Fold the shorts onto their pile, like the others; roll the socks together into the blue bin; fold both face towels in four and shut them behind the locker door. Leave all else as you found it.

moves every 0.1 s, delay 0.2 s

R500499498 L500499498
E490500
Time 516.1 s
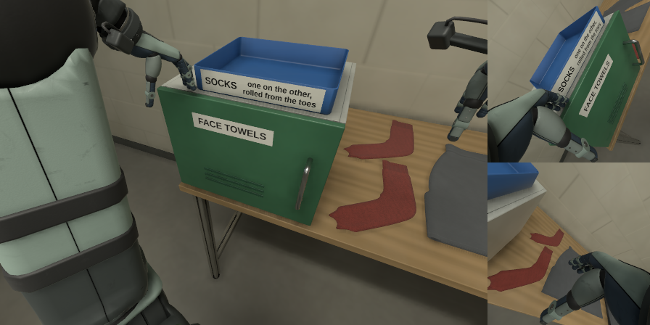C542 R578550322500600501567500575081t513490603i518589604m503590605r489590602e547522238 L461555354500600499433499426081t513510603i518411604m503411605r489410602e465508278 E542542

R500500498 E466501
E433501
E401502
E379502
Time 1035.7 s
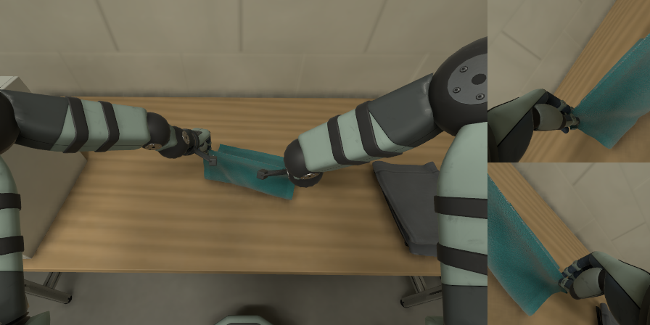C550 R529631345503599513523486596000t514538602i518548606m503546604r490542602e551531289 L468632362504599513477514404000t514462605i519454607m503459605r490462602e421542293 E500550

hold
R501501503 L501501502
R502502507501500500500 L502502506
R504504511 L503503510501500500500
R505505513501501500500 L504504514
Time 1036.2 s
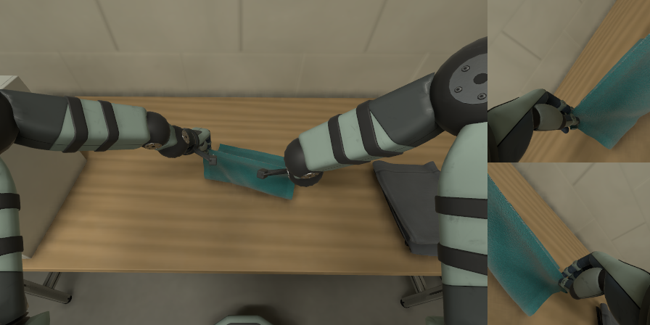C550 R529631346503599513523486596000t514538602i518548606m503546604r490542602e551531289 L468632362504599514477514404000t514462605i519454607m503459605r490462602e421543293 E500550

R505507515502500499500 L505506516501500500500
R505508517 L504508516502500500500
R505509517501500500500 L504509516502500499500
R505509516501500500500 L504509516502500499500
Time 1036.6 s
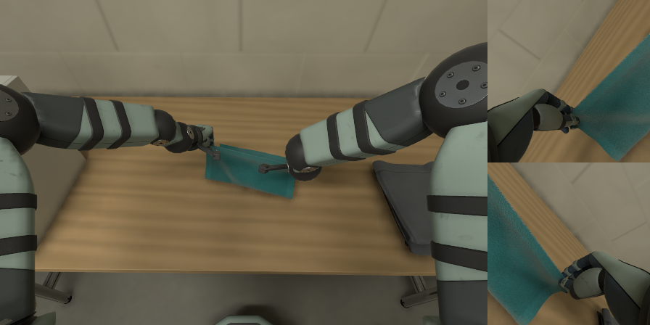C550 R531634352504599515523484596000t514538602i518548606m503546604r490542602e551535291 L470634368504599514477515404000t514462605i519454606m503459605r490462602e424546296 E500550

R505510515 L504509516
R505511515501500500500 L504510515
R505512515 L504511514
R504513514 L503512514
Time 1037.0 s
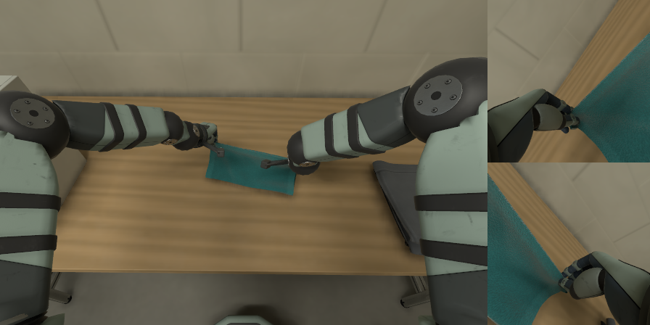C550 R533638359504599516523483596000t514538602i518548606m503546604r490542602e551540295 L471638376504599517477517404000t514462605i519454606m503459605r490462602e428552299 E500550

R504512512 L503512513
R503511510 L502511510
R502509507 L502509507
R502507505 L501506505
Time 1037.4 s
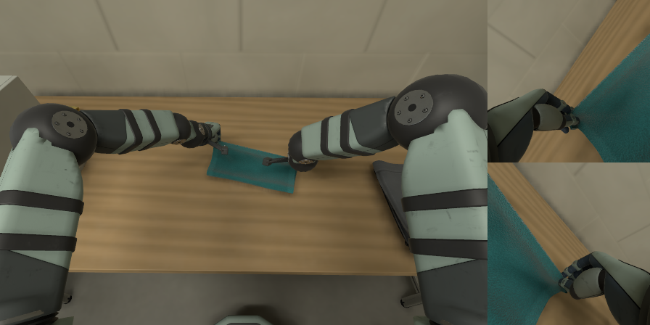C550 R535643366504599517523483596000t514538602i518548606m503546604r490542602e551546298 L473644382504599516477517404000t514462605i519454606m503459605r490462602e433558302 E500550

L500502502
hold
L500499499
hold
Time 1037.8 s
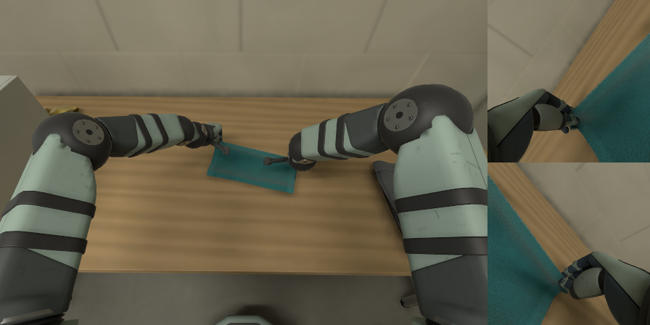C550 R535647369504599517523483596000t514538602i518548606m503546604r490542602e551549299 L474647385504599516477517404000t514462605i519454606m503459605r490462602e435562303 E500550

hold
R500500500 L500500500
R501501502 L500501501
R502503503 L500502503
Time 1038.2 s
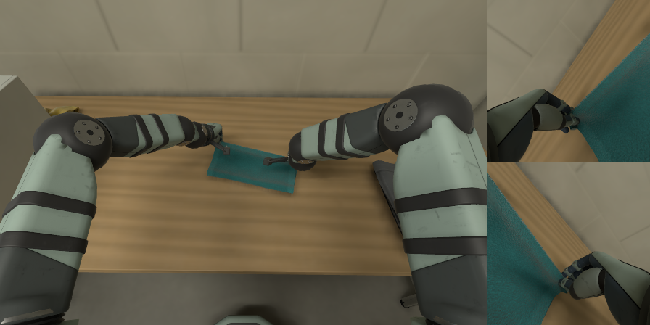C550 R535647369504598517523483596000t514538602i518548606m503546604r490542602e551549299 L474647385504599517477517404000t514462605i519454606m503459605r490462602e435562303 E500550

R502505505 L501504505
R502506506 L502506506
R502507506 L502507506
R502508506 L501507506
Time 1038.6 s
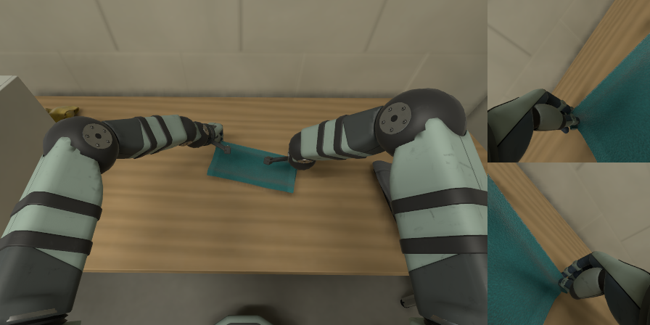C550 R536648371504598517523483596000t514538602i518548606m503546604r490542602e551551300 L474649387504599517477517404000t514462605i519455606m503459605r490462602e437565304 E500550

R502509505 L501507505
R502508505 L501508504
R502507504 L501507504
R501506503 L501506503
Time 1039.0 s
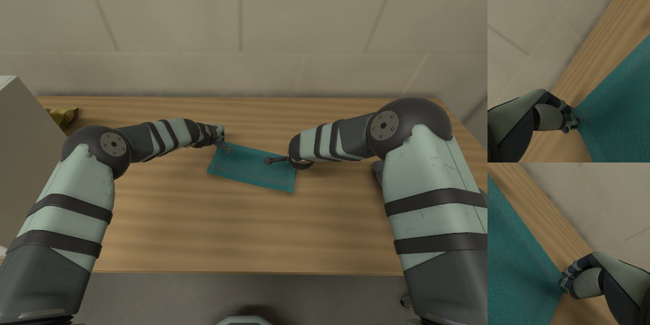C550 R537652374504599517523483596000t514538602i518548606m503546604r490542602e550555301 L475652390504599516477517404000t514462605i519455606m503459605r490462602e439570304 E500550

R501505501 L500504501
R501503500 L500503500
hold
hold
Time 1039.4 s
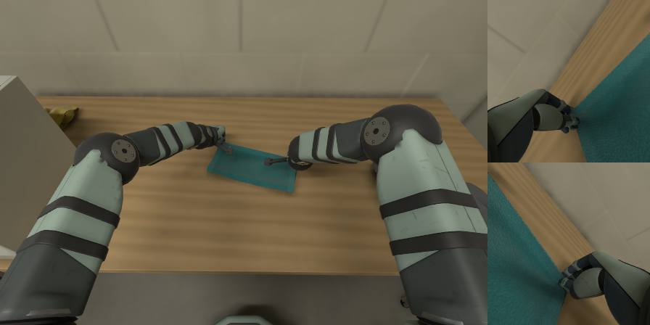C550 R537655375504599517523483596000t514538602i518548606m503546604r490542602e550559302 L475655391504599516477517404000t514462605i519455606m503459605r490462602e441574305 E500550

hold
Rt503527484i498479490m501492496 Lt504466480i497524488m502509494r500499500
R500499500t500513494i499488495m500496498r500503500 Lt501480490i498515493m501505497r500498500
R501499501t499497501i499498499m500502501r500507500 L500499500t499500498i499503498m501496500r500493500
R501499501t498493502i499500500 L500499501t499502500i498504499m501498501r500496500
R500499501t498488502i499503499m500506501r500508500 L501499501t498505500i496501499m501494501r500494500
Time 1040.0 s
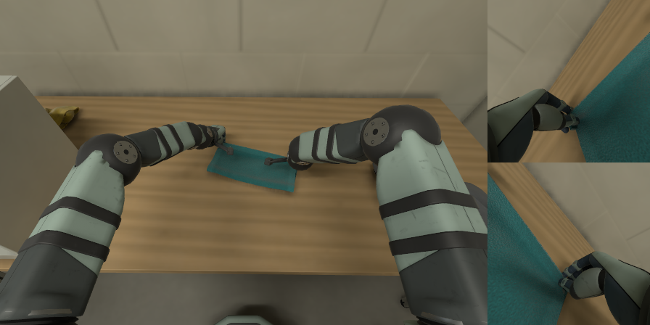C550 R537655376504598517523483596000t514538602i518548606m504546604r490542602e550559302 L476655392504599517477517404000t514462605i519454607m502460605r490461602e442574305 E500550

R500499502t498492501i499500499m500503500r500502500 L501498502t499503500i497503498m501496501r500498500
R500498502t499492501i500503500m500504500r500504500 L501498502501500500500t499506499i497500497m501492500r500495500
R501498502501500500500t500498500i500501500m500501500r500501500 L500498502t499501499i498503497m501495501r500501500
R501498502502500500500t500497500i500505500m500504500r500505500 L500498501501500500500t500504499i498499496m501492501r500497500
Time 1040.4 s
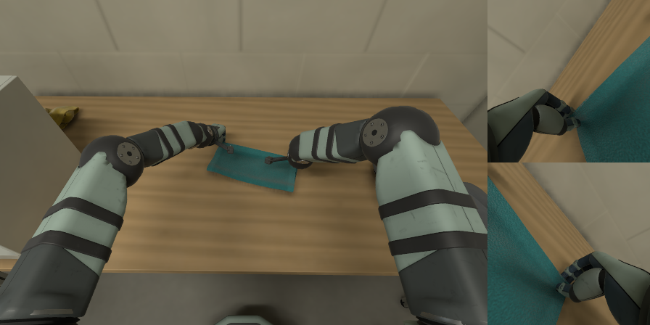C550 R538655377504598517523483596009t513528604i517550605m503550605r490550602e550560302 L476655393504599517477517404000t513467605i518454607m503457605r490455602e443575305 E500550

R501498502t500500499i500502500m500501500r500502500 L501497501502500500500i499500496m501492502
R501497502502500499500t500497500i500505500m500504500r500504500 L501497502t500506499i499496496m501488502r500494500
R501497502t500499500i500501500m500501500r500501500 L500497502502500499500t501505500i499497498m501488503r500495500
R500497501501500500500t500495500i500504500m500505500r500504500 L500496500t501506500i499496498m501485502r500493500
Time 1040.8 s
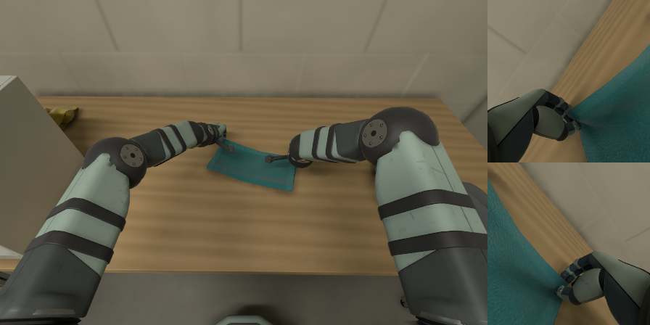C550 R538654379504598518523481596016t513525604i517553605m503553605r489554602e550560302 L476655394504598518477519404007t512471604i517449604m504453603r490453602e444576305 E500550

R500496500502500500500t500498500i500501500m500502500r500502500 L500495499502501499500t501505501i499497499m500485502r500493500
R500493499t500495500i500504500m500504500r500505500 L500493499t500507501i499495499m500483501r500491500
R500491499502500499500t500495500i500505500m500505500r500506500 L499491499502500500500t500506501i499496500m500483501r500492500
R500488499502500499500t500495500i500505500r500505500 L500488498502499500500t500505500m500485500r500495500
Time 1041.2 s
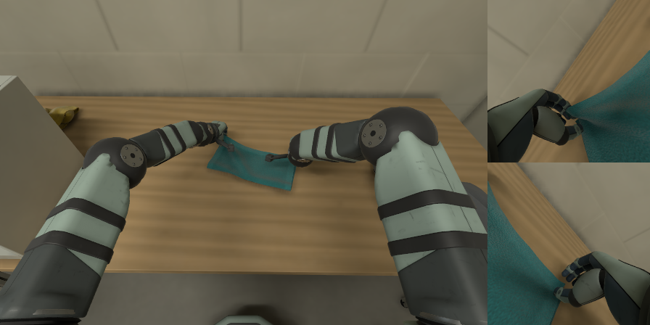C550 R538653380505598521523478595022t512522604i517556605m503557605r489557602e550559302 L476653396506598521477522405025t513478604i517438603m504442604r490444602e443576305 E500550

R500487499502500500500t500499500i500501500m500501500r500501500 L500487498502500500500i499502501
R500485499502500500500t500498500i500502500m500502500r500501500 L500485499502500499500i500503501m500497500r500499500
R500484499502500500500m500501500 L499484498502500499500i501503502m500508501
R500484499502500499500 L500484498m500511500
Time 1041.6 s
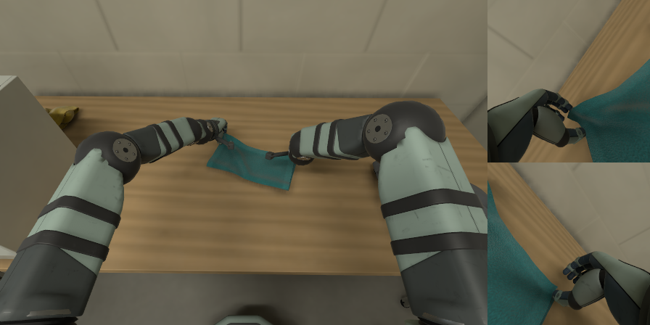C550 R538649380506597523522476594031t512518604i517561605m503561605r489562602e550557302 L476649396505597524477524406040t513483604i516435604m504427605r489438602e442572305 E500550

R500485499 L500485498501500500500t500497500i501501501m500499500r500499500
R500487499501500500500 L500487499501500500500t501486497i500508499m500500499
R500490499501500500500 L499491498501500500500t500501500i501500500m500503500
L500494498t500496499i500503499m500504500
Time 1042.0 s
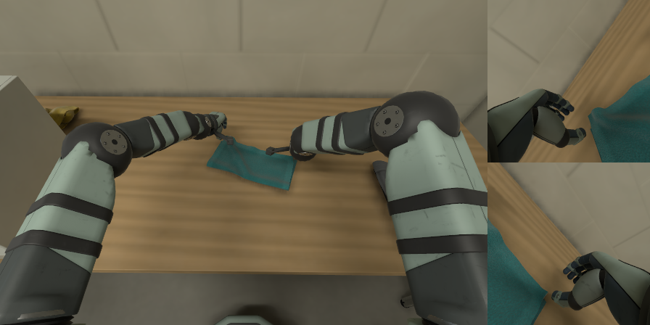C550 R538643380507596526522473594033t512517604i517562605m503562605r489563602e550552300 L476643396506596526477526406035t513483604i517437605m504434605r489437602e440567304 E500550

R499498499 Lt499508501i500496500m500505500
Lt500505501
hold
B500500499
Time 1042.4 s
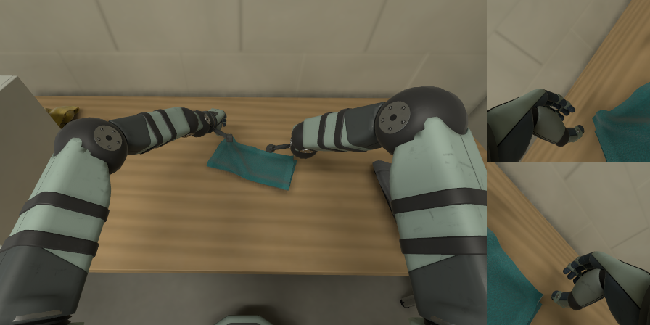C550 R538640380507596527522473594033t512517604i517562605m503562605r489563602e550550300 L476640396506596527477527406029t513479604i518440605m504435605r489436602e440565304 E500550

B501503493
B502509481
B503516466
B504522453
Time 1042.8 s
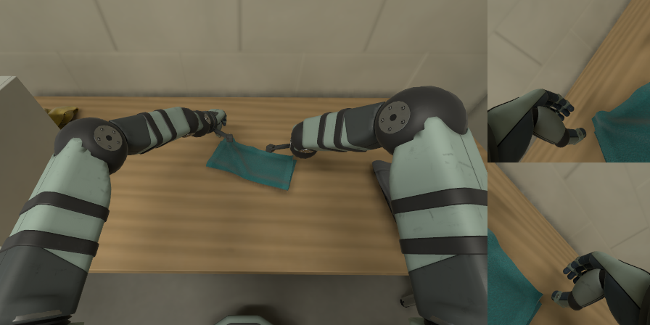C550 R538640380507596527522473594033t512517604i517562605m503562605r489563602e550550300 L476640396506596527477527406034t513483605i517437605m504437605r489436602e440565304 E500550

B506526443
B507530436
B508533430
B508534427
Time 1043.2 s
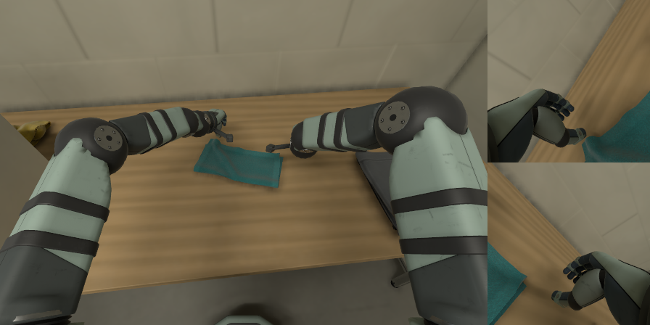C550 R538640380507596527522473594033t512517604i517562605m503562605r489563602e550550300 L476640396506596527477527406034t513484605i517437605m504437605r489436602e440565304 E500550

B508534426
B508532429
B507530435
B506526444
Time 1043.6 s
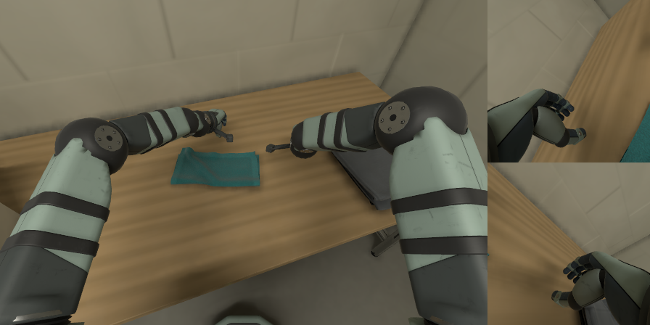C550 R538640380507596527522473594033t512517604i517562605m503562605r489563602e550550300 L476640396506596526477527406034t513484605i517437605m504437605r489436602e440565304 E500550

B505521454
B503515466
B502509480
hold
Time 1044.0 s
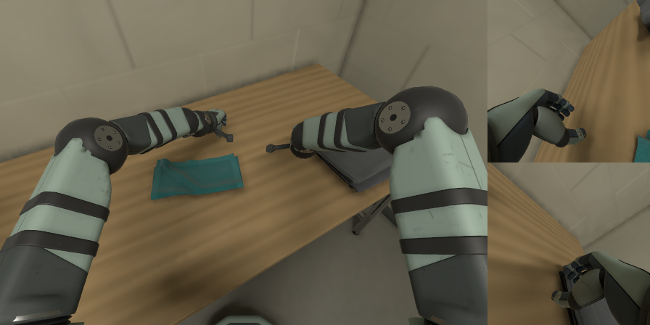C550 R538640380507596527522473594033t512517604i517562605m503562605r489563602e551550300 L477640396506596526477527406034t513484605i517437605m504437605r489436602e440565304 E500550

hold
hold
hold
hold
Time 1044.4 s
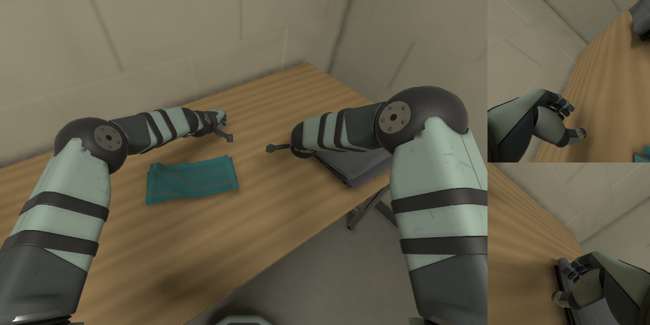C550 R538640380507596527522473594033t512517604i517562605m503562605r489563602e550550299 L476640396506596526477527406034t513484605i517437605m504437605r489436602e440565304 E500550

R500498498 L491498493500501500500
R502497498 L481497487500502500500
R503496497500499500500 L469494481500504500500
R503495496 L462494475499505501500
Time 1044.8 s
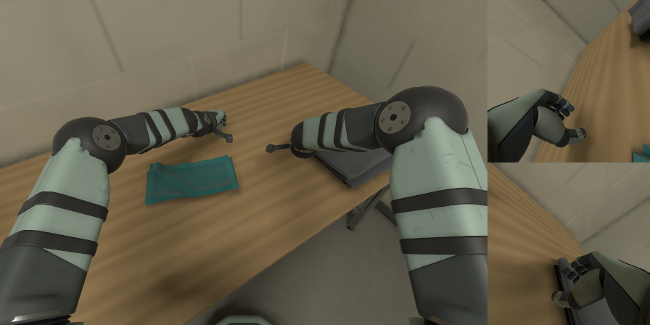C550 R538640380507596526522473594033t512517604i517562605m503562605r489563602e550550299 L475640395506596526477527407034t513484605i517437605m504437605r489436602e438564303 E500550

R504494496500499500500 L457494472499505501500
R506494495500498500500 L455494470499506500500
R507494495 L456495471499507500500
R507494495500499500500 L458495472499507501500
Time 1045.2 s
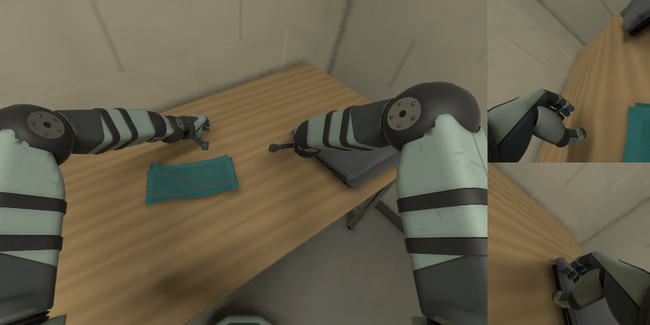C550 R540638379506596526521473594033t512517604i517562605m503562605r489563602e552548299 L460638386507596525471526408034t513484605i517437605m504437605r489436602e423556299 E500550

R507494495500499500500 L459495473498507501500e465495479
R507493494500498500500 L461496474498506500500t500501500
R507492493 L463497475499506500500
R508493493499499500500 L466496476499507501500
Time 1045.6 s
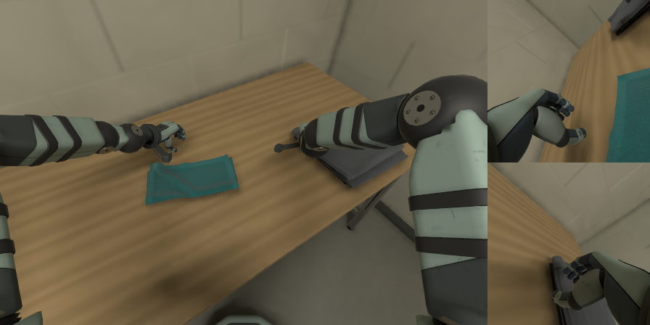C550 R543636377506596527519473594033t512517604i517562605m503562605r489563602e555545297 L441636374509597523461525411034t513484605i517437605m504437605r489436602e406551290 E500550

R509492494500499501500 L468496478499507501500
R509492493500498501500 L471497479499506501500
R509492493 L473498481499506501500
R509492493500499500500 L474498482499506501500
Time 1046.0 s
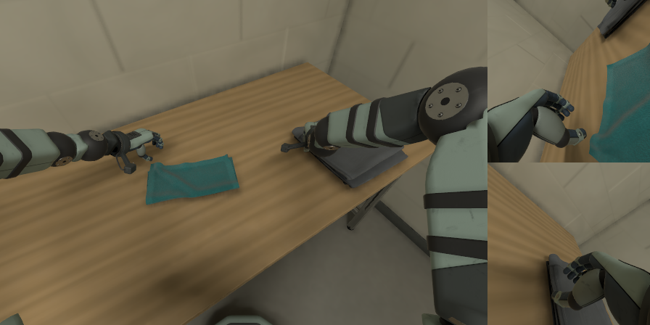C550 R546632375505596527517473595033t512517604i517562605m503562605r489563602e560540294 L424635363511597520451523416035t513484605i517437605m504437605r489436602e393549278 E500550

R509492493500499500500 L476498483499507501500
R510492492500498500500 L479498484499507501500
R510492492 L482498486498506501500
R510491492500499500500 L484498487498506501500
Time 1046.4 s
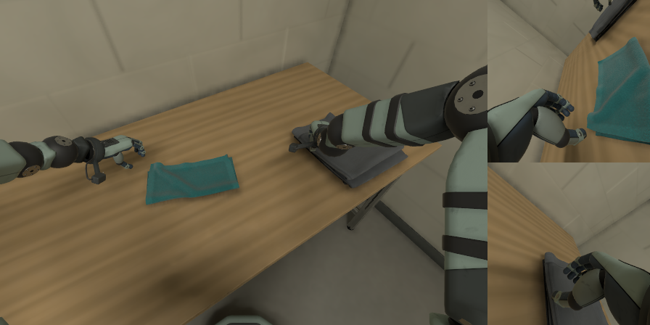C550 R549630372504596526515473595033t512517604i517562605m503562605r489563602e563538292 L415634356512598518444522420035t513484605i517437605m504437605r489436602e388549273 E500550

R511491492499499500500 L486498489499506501500
R510491491499498500500 L488499490499506500500
R510491491 L491499492499507500500
R510491491500499500500 L494499493499507501500t500501500i500499500m500499500
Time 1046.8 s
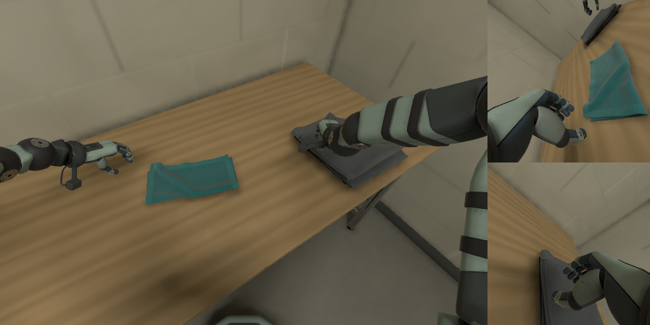C550 R553626369504596526513474596033t512517604i517562605m503562605r489563602e567534289 L407634351512598515436519425035t513484605i517437605m504437605r489436602e386549269 E500550

R511491492500498500500 L497499495499506501500
R511491492 L499499496499507501500
R511491491500498501500 L501500497500509501500
R512491490 L503502498500510501500
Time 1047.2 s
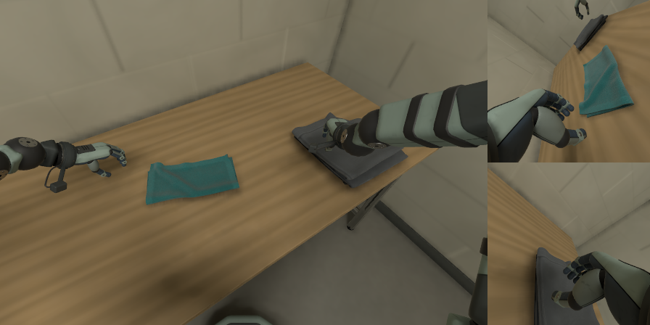C550 R558622366503597526510474596033t512517604i517562605m503562605r489563602e571531284 L404634348513598512429518432036t512485605i517437605m504436605r489436602e385550269 E500550

R512490490500498500500 L505504498500511501500
R512490489500498500500 L505505498499512501500
R512489489500498500500 L507508499499512501500
R513489488500497500500 L509510500500511500500
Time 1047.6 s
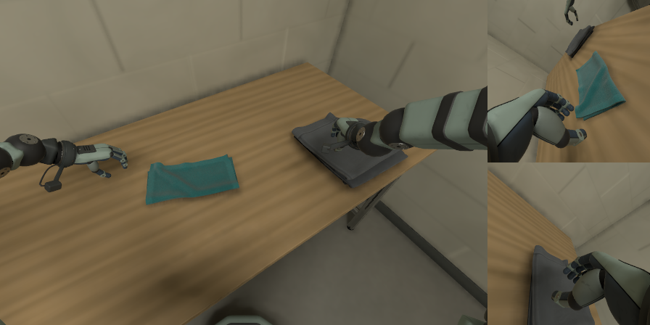C550 R562618362502597526508474596033t512516604i517562605m503562605r489563602e576528279 L404635347513599510420517443036t512485605i517436605m504436605r489436602e386553272 E500550

R514488488 L511511500500511500500
R515488487500498500500 L512512501500511501500
R515488487500498500500 L514513502500511501500
R514488487500498500500 L516514503500511501500
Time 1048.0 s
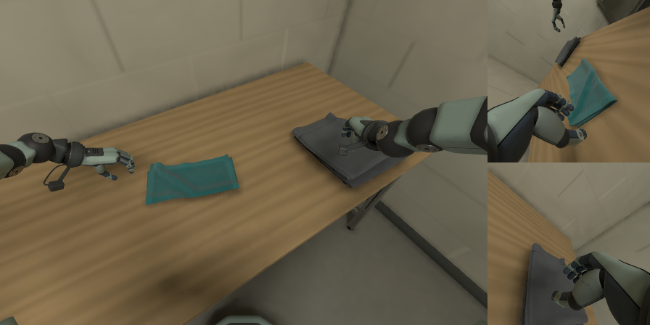C550 R567614358501597526504474596033t512516604i517562605m503562605r489563602e582525272 L407640348514599507411516458036t512485605i517436605m504436605r489436602e388558278 E500550

R513488488500498500500 L517513504500511501500
R512490489500498501500 L516511504500509501500
R510492491500498500500 L514509503500507500500
R507494493 L511506502500505500500
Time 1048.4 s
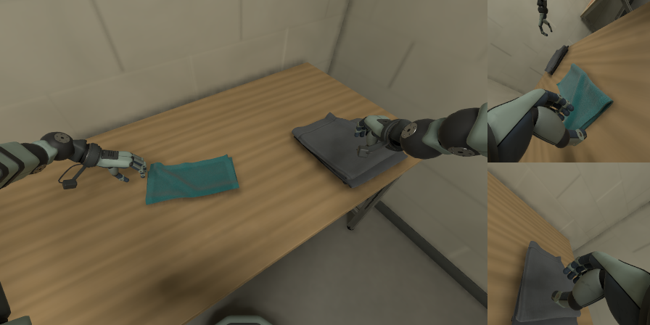C550 R573609352501597526501474597033t512516604i517562605m503562605r489563602e587522264 L414646349514599504405515473036t512485605i517436605m504436605r489436602e393564284 E500550

R503496496 L505503500
L502500500
L500499499500500500500
hold
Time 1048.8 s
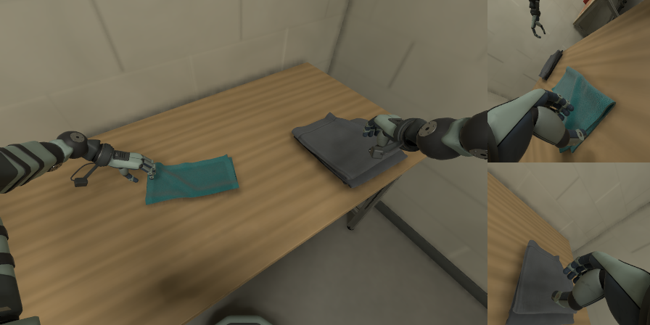C550 R576606350500597526500474597033t512516604i517562605m503562605r489563602e589522259 L418649351514599503403514481036t512485605i517436605m504436605r489436602e396568288 E500550

hold
E502500
E518499
E543496
E564494
E565493
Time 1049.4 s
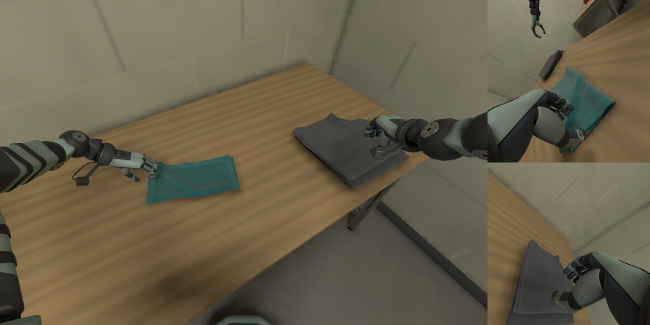C550 R578606348501597526501474597033t512516604i517562605m503562605r489563602e590522258 L420649352514599502403514483036t512485605i517436605m504436605r489436602e397568290 E501550

E546495
hold
hold
hold
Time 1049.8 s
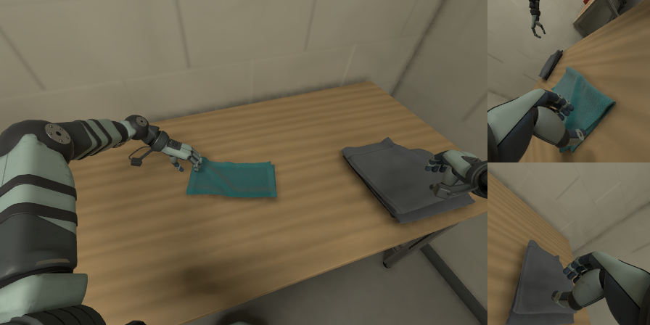C549 R606607324507597525525474593033t512516604i517562605m503562605r489563602e595522233 L454650367514599499401514507036t512485605i517436605m504436605r489436602e415568312 E515549

hold
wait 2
L501502499
L501505499
L501508499
